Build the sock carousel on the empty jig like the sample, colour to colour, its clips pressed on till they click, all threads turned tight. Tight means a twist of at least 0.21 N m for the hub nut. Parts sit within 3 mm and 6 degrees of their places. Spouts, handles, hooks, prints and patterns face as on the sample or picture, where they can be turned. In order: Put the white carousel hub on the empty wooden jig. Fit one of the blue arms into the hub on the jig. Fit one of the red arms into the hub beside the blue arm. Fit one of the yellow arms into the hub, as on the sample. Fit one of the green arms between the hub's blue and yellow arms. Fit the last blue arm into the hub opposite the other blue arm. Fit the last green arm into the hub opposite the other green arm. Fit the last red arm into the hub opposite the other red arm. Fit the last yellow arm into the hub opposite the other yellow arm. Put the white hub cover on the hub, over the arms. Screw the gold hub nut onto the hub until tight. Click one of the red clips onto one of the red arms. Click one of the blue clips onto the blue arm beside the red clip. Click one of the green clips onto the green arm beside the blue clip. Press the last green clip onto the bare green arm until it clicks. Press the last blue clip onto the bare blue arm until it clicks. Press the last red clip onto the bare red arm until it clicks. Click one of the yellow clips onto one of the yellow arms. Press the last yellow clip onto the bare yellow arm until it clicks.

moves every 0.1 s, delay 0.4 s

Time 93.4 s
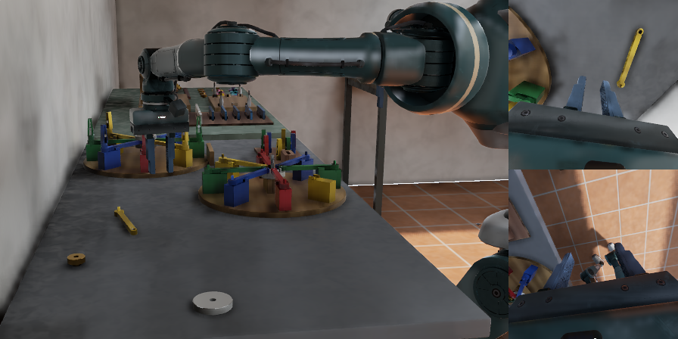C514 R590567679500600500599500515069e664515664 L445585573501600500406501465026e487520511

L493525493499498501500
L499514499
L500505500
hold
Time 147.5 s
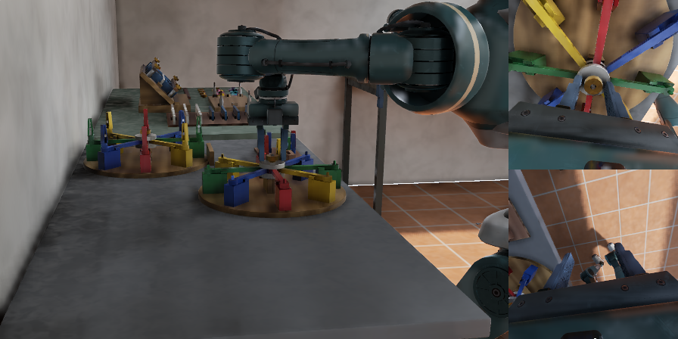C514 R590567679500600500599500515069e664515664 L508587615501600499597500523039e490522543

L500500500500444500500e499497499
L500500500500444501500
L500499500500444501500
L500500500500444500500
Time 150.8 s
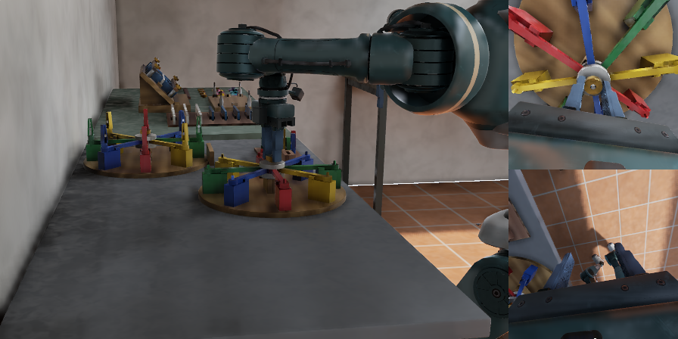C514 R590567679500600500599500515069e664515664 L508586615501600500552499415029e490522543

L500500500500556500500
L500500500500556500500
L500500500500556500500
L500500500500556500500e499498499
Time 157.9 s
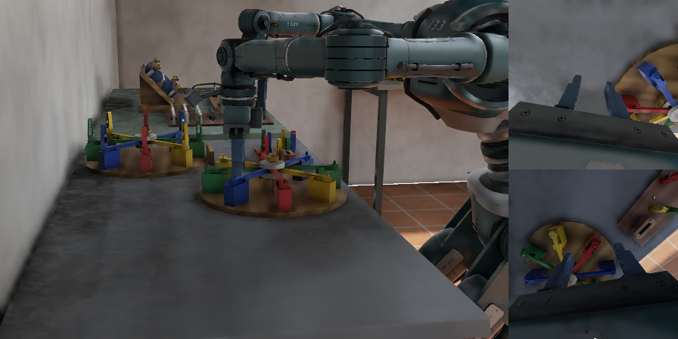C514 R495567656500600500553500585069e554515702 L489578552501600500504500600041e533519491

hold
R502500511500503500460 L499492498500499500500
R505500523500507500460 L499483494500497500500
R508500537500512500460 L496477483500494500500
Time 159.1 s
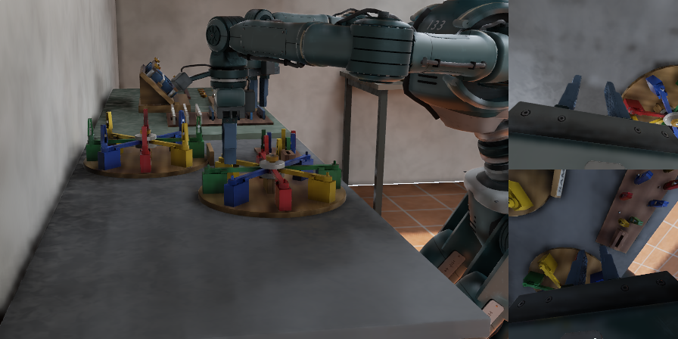C514 R502568686500600500578500563023e570517715 L484567531501600500488500599041e540516482

R504541526500515499500
R502536514501512500500 L500500500500500500500
R501527505501508500500
R500514501
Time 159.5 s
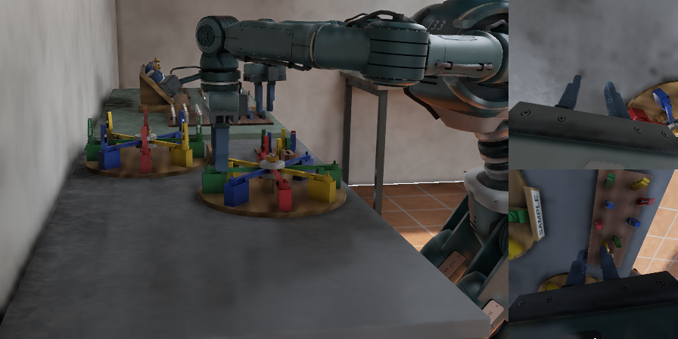C514 R506578706501600500591499542023e579520719 L481567521500600500482500598041e543516478

hold
hold
hold
hold
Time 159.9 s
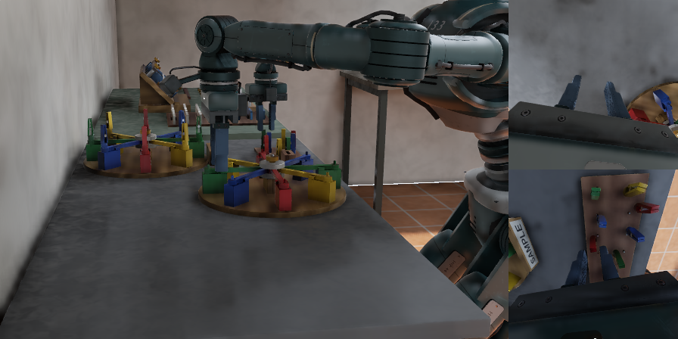C514 R507590710501600501595498530023e579523719 L481567521500600500482500598041e543516478

R501508499500503500500
R501517498500505501500
R501525499499505500500
R500527500499504500495
R500523500
R500516499
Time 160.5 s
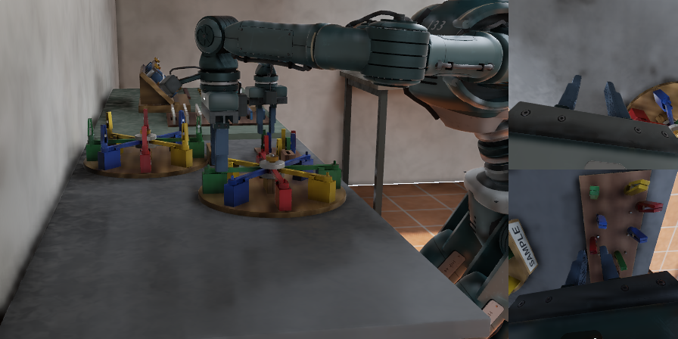C514 R507592709501600501596499528023e579523719 L481567521500600500482500598041e543516478

R500508500
R500503500
hold
R500499500500500500482
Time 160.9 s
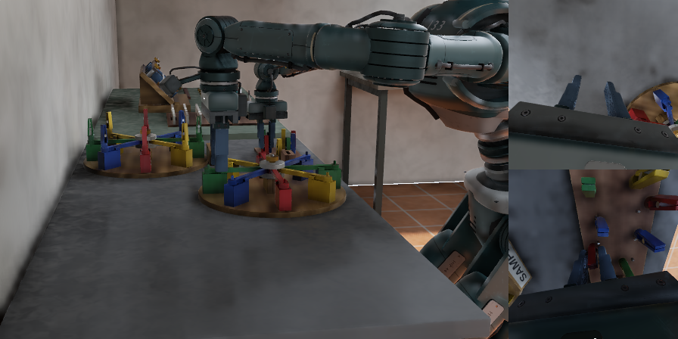C514 R507602709501600500597499524018e578526718 L481567521500600500482500598041e543516478

hold
hold
hold
hold
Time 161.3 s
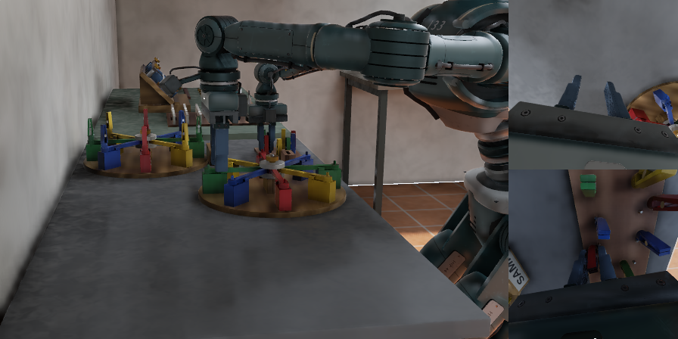C514 R507603709501600500597499524016e578527718 L481567521500600500482500598041e543516478

hold
R500490500
R500477498
R501464492500501500500
R502457484
R503458472501501500500
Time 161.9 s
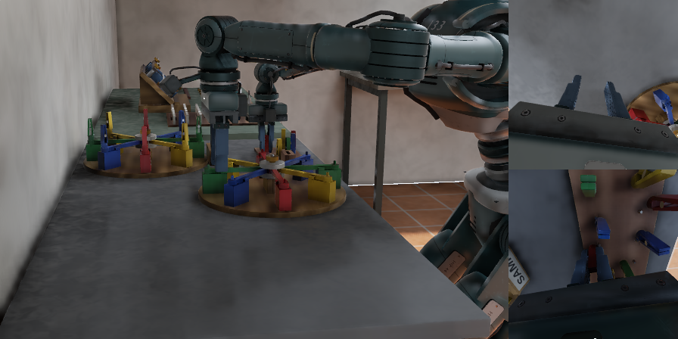C514 R507601709501600500597499524012e578526718 L481567521500600500482500598041e543516478

R503465461501501500500e494488498 Le500501500
R504476452500501500500 Le499496501
R504485449
R504492446500501500500
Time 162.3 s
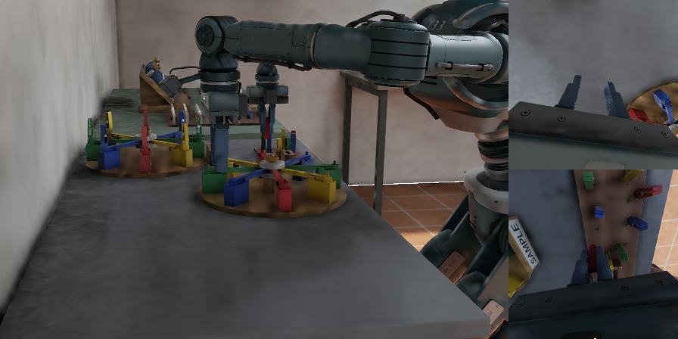C514 R508587705501600500597499523012e580523719 L481567521500600500482500598041e543516478

R503497445 L500500500
R503500445500501500500
R504500445499501500500
R504500445499501500500e472496481
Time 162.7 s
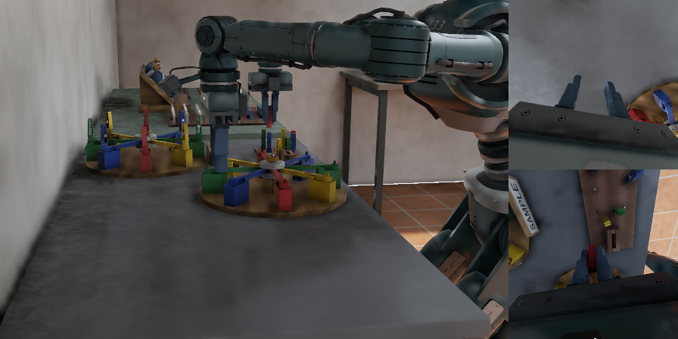C514 R508578681500600501598500521012e574520716 L481567521500600500482500598041e543515478

R504500445499501500500
R503500445
R504500445500501500500
R503500445500502500500
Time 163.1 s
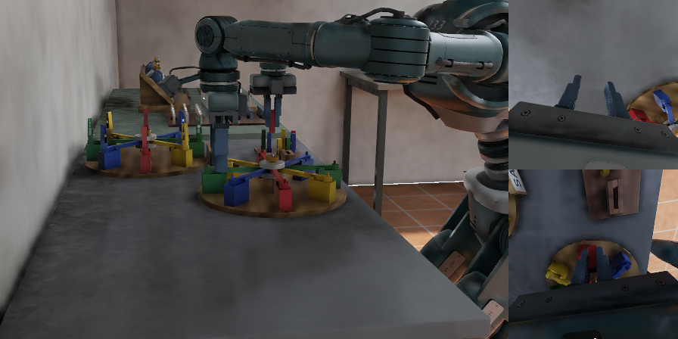C514 R509577661500600500598500520012e565520712 L481567521500600500482500598041e543515478

R503500445
R503500444499501500500e472497462
R504500445499501500500
R503500445
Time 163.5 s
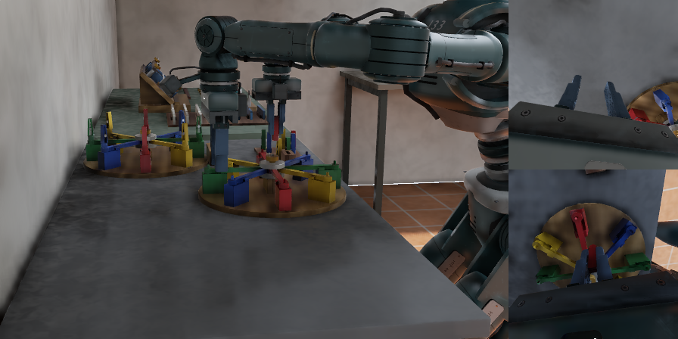C514 R510577635500600501598499518012e549519698 L481567521500600500482500598041e543515478

R504500445499501500500
R504500445
R503501446500501500500
R503504447500501500500
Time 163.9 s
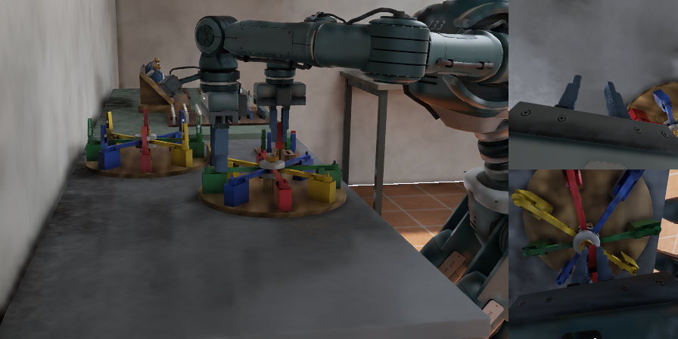C514 R511577614501600500599499516012e540518685 L481567521500600500482500598041e543515478

R503508451
R502514468499501501500
R501517485
R500512496
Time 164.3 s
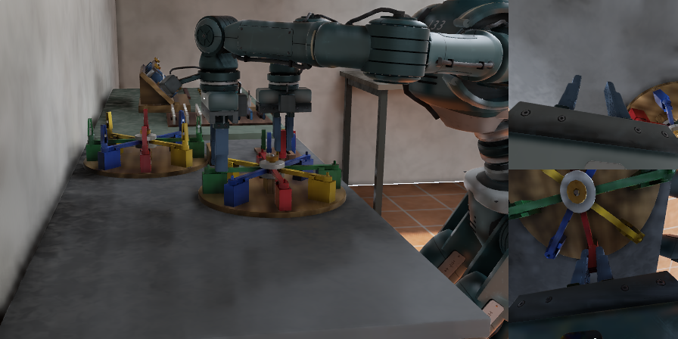C514 R511578589501600500599499515012e530519660 L481567521500600500482500598041e543515478

hold
hold
hold
R499501500
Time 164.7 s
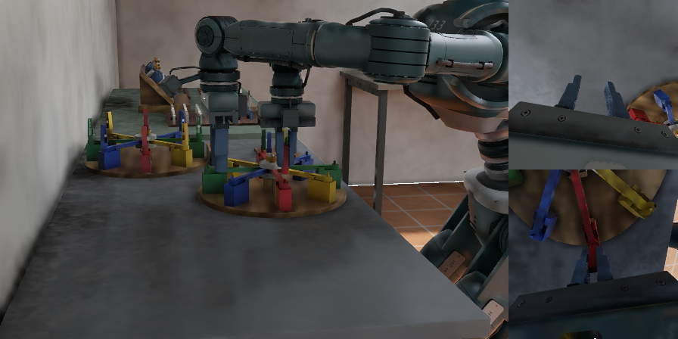C514 R512584579500600499599500514012e529522652 L481567521500600500482500598041e543515478

R498502500
R499503500500501499500
R500503500
R500505500500500500500
R500506500
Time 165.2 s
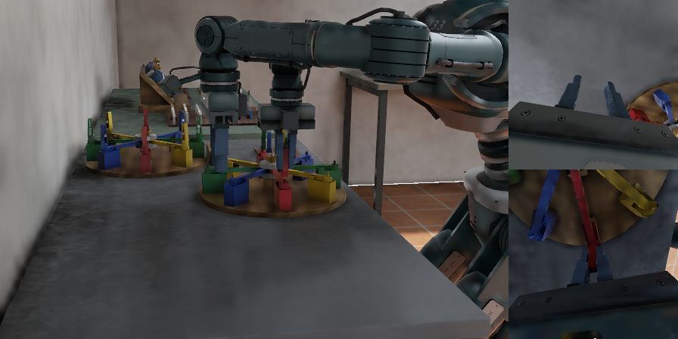C514 R511584580500600499599500514012e529522652 L481567521500600500482500598041e543515478

R500507500
R500506499
hold
R500502500
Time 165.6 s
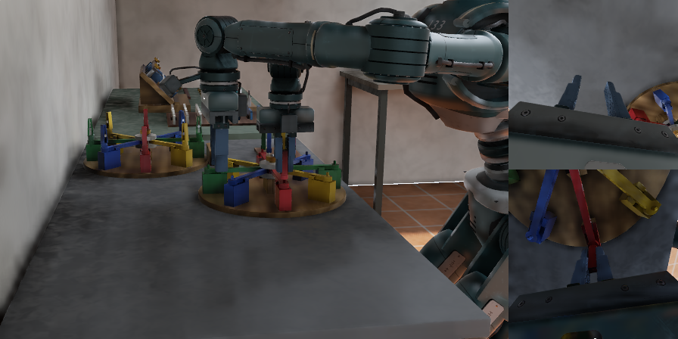C514 R511586580501600500599499513012e529523652 L481567521500600500482500598041e543515478

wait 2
R500505500
R500509500
R500511500
R500512500
